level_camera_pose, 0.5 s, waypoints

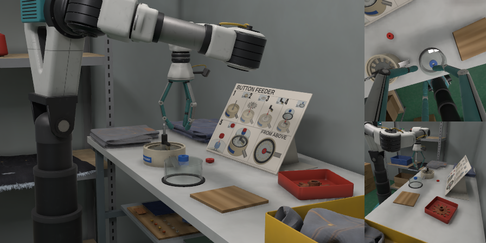R -3 294 1587, 0 100 0, -39 1 -92, 47, tips 0 -30 199, 26 15 200, -26 15 199. Base. Camera 467, 0 17 98, 100 0 0
R499573647500600500461501408047t500500500i500500500m500500500 B500500500

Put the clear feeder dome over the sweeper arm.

R501588638500600500491500400047
